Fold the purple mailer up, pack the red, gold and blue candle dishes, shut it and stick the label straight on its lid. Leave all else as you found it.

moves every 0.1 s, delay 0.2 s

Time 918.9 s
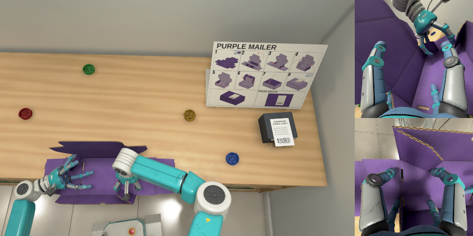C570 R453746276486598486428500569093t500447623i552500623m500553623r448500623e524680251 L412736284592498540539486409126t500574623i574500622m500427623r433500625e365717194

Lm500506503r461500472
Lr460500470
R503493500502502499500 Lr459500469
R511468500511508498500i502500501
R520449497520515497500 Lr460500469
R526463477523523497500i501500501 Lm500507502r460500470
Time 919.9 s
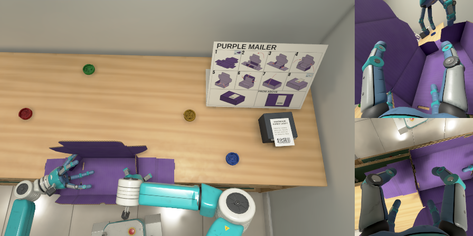C570 R466731264494596528458472586093t500447623i554500623m500553623r448500623e543678240 L412736284592498540539486409126t500574622i574500622m500427623r432500626e365717194

R521544466508516507500 Lm500505502r461500472
R512549482504510504500e508519466
R504548494501505502500e497516482 Lr462500472
R500547500500502501500e493516488 Lm500505502
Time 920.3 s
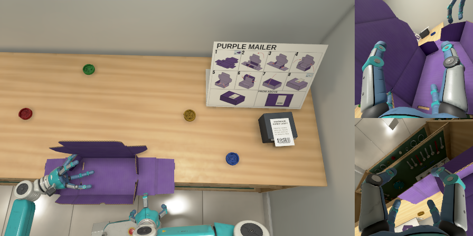C570 R477746246495590543489457589093t500447623i553500623m500553623r448500623e550689220 L412736284592498539539486409126t500574622i574500622m500427623r433500625e365716194

R499547500500501501500e490517490 Lm500504502
R499547503e488517492
R498545508e485516496 Lr463500473
R497526523e487506508 Lr464500473
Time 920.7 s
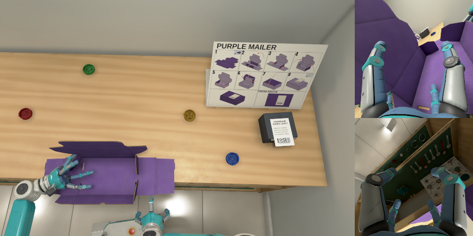C570 R477767246495590544493456589093t500447623i553500623m500553623r448500623e546696215 L412736284592498539539486409126t500574622i574500622m500426622r432500626e365716194

R498502534500499500500e492495519 Lr464500474
R500478526500496498500 Lr465500475
R503461511500492496500 Lr466500475
R506450505501484492500 Lr466500476
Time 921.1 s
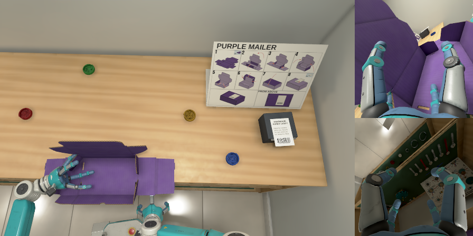C570 R476775256495590544491456589093t500447623i553500623m500553623r448500623e543695221 L412736284592498539539486409126t500574622i574500622m500426622r433500626e365716194

R508445507502475488500 Lr467500477
R507440509502471487500e513453530 Lr468500477
R504437509502472487500 Lr469500478
R497444504503476490500 Lr470500479
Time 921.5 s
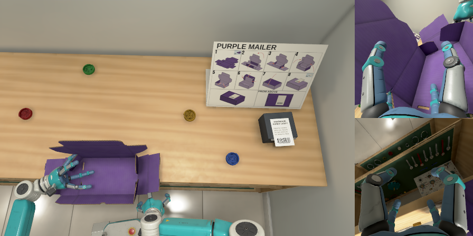C570 R478754258495590544461458582092t500447623i553500623m500552623r448500623e550680231 L412736284592498539539487409126t500574622i574500622m500426622r433500627e365716194

R491458498504481494500 Lr471500480
R493477497503489497500 Lr473500480
Lr474500481
Rm500501501 Lr475500482
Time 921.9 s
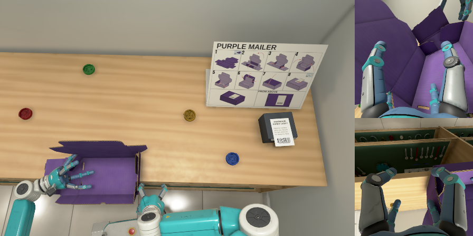C570 R476732259491588546432461562092t500447623i553500623m500552623r448500623e551669237 L412737284592498539539487409126t500574622i574500622m500426622r434500627e365716194

Lr477500482
Lr478500483
Lr476500485
R499499500 Lr472500486
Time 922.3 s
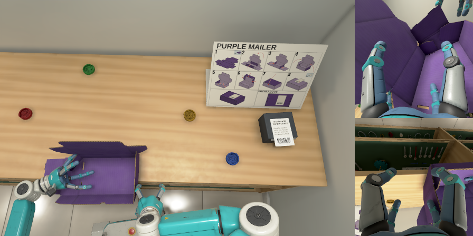C570 R476732259491588547431461561093t500447623i553500623m500553624r448500623e551669237 L412737284592498539539487409126t500574622i574500622m500426622r436500624e365716194

Rm500500499 Lr470500486
Lr468500485
Lr467500484
Lm500507503r466500483
Lr466500482
R489497500504499501500 Lr466500481
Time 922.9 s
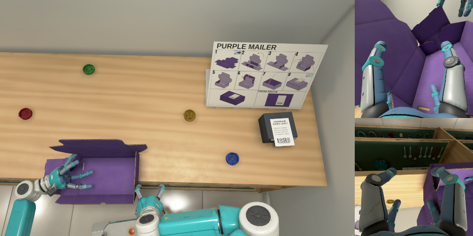C570 R476732259491588546431461561092t500447623i553500623m500552623r448500623e551669237 L412736285592498540539486409126t500574623i574500622m500425622r434500623e366716194

R471494501509498504500m500502500 Lm500507503r465500479
R465499500511498506500 Lr464500478
R475511498511499505500e482527499 Lr463500476
R485515505507499505500 Lr463500475
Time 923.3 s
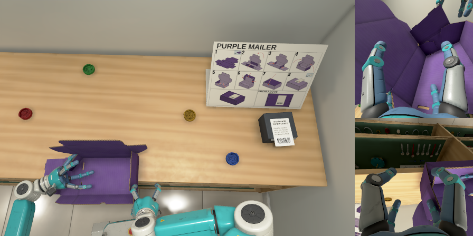C570 R468731260487583554432453556091t500447623i553500623m500551623r448500623e545677239 L412736284592498540539486409126t500574622i574500622m500426622r433500625e365716194

R491511520500498504500m500504500 Lr462500474
R492514530490498502500 Lr461500472
R487519523476497499500 Lr461500471
R488515513467497499500 Lr460500470
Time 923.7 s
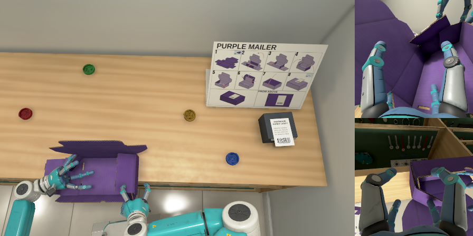C570 R461737266480581555434447554094t500447623i553500623m500554623r448500623e542678240 L412736284592498539539486409126t500574622i574500622m500426623r432500626e365716194

R494504508465497500500m500499500
R500495506466497502500i499500500m500498500e495485511
R503492507464497503500m500497500e494501504
R503492510464497503500m500497500e487507506
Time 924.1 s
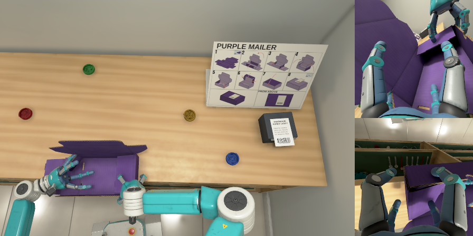C570 R457740268477597509431477568095t500447623i554500623m500556623r448500623e538669249 L412736284592498540539486409126t500574622i574500622m500426623r432500625e365716194

R501495522479498501500i498500500m500497501e483502510 Lr461500471
R499500532498499498500t500504500i499500500m500494501r504500500
R498504522509500494500i493500500m500492501r507500500
R498505507513501491500t500514499i479500498m500478498r521500498
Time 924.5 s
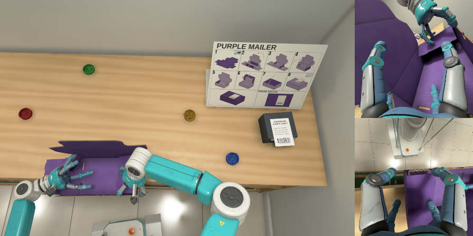C570 R458738274475594477428498570093t500447623i553500623m500553623r448500623e531671252 L412736284592498539539486409126t500574622i574500622m500426623r432500625e365716194

R497505500514501491500t500525496i463500492m500464492r535500492 Lr462500472
R497507498512501491500t500528493i461500488m500459487r538500487
R498508498507501491500t500497501i507500502m500504501r493500501
R497507498503500491500t500491503i517500505m500516505r490500503 Lr463500472
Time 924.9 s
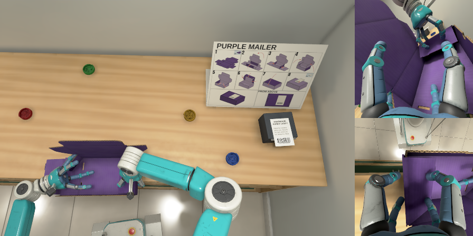C570 R457741278487599496429493570051t500467621i528500620m500531621r467500621e528670254 L412736284592498539539486409126t500574622i574500622m500426623r432500626e365716194

R497508499501500491500t500488503i524500506m500524506r487500503 Lr463500473
R500508500500500490500t500500501i512500503m500506502r496500502 Lr464500473
R501507501499500491500t500504500m500498500r503500500 Lr464500474
R502507501500499491500t500504500i503500500m500499500 Lr465500475
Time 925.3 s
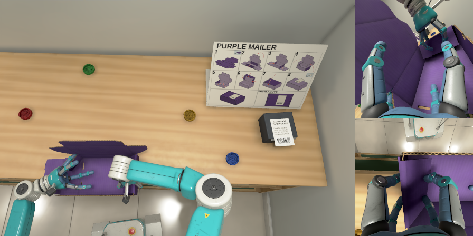C570 R456744278500600501429500570066t500461623i540500623m500540624r460500623e521671257 L412736284592498539539486409126t500574622i574500622m500426623r432500626e365716194

R503507500500500493500t500506500i500500499r506500500 Lr466500475
R503505500500500495500t500505500r506500500 Lm500505502r466500476
R503503500500500497500t500506500i500500499r506500500 Lr467500477
R503502501t500506500r506500500 Lr468500477
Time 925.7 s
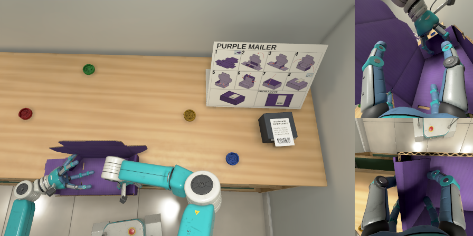C570 R457747278512599500429508570060t500467623i543500624m500540624r465500624e516672258 L412736284592498539539486409126t500574622i574500622m500426623r432500626e365716194

R503502500500500502500t500506500r506500500 Lr469500478
R503501500499500503500t500506500r506500500 Lr470500479
R503501500499500504500t500506500r506500500 Lr471500480
R503501500500501506500t500506500r506500500 Lr472500480
